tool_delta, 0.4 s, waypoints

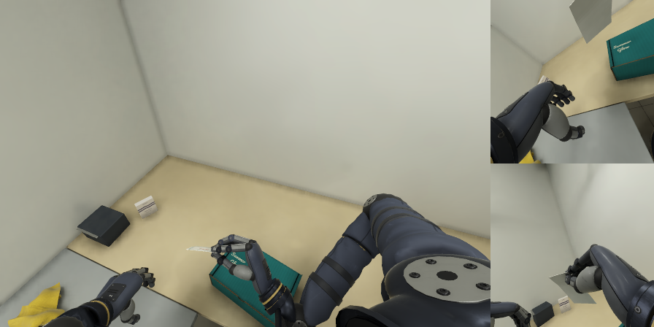R -66 468 235, -94 13 31, 15 -67 73, 0, tips 15 40 124, 21 51 126, 4 51 125, -13 49 122, -28 49 110. L -258 593 173, 1 100 7, -10 7 -99, 57, tips 15 -10 124, 21 -83 125, 4 -83 125, -12 -83 122, -27 -85 109. Base. Head -28 40. Camera 744, 0 64 77, 100 0 0

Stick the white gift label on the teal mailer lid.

R500500500t501511496i499493498m501499500r500498499l500500500 L500500500500500500499t500500500i500500500m500500500r500500500 B496500372
